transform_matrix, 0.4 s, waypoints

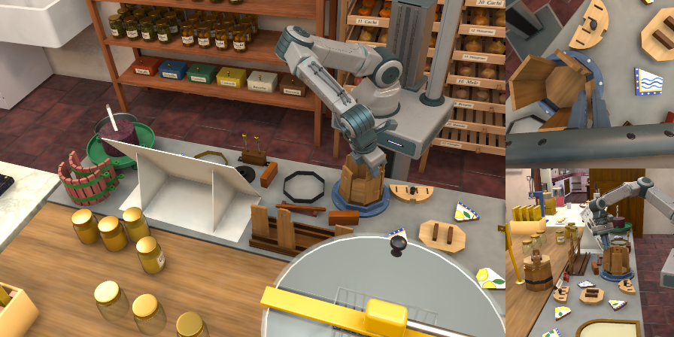R 453 184 170, -29 15 -94, 46 89 0, 6. Base. Camera 1406 584 1127, -54 -50 -68, -62 78 -8
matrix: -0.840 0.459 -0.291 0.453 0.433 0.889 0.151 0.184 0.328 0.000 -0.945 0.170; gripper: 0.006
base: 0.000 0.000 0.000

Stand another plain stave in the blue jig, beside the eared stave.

matrix: -0.842 0.457 -0.288 0.450 0.432 0.890 0.149 0.184 0.325 0.001 -0.946 0.168; gripper: 0.000
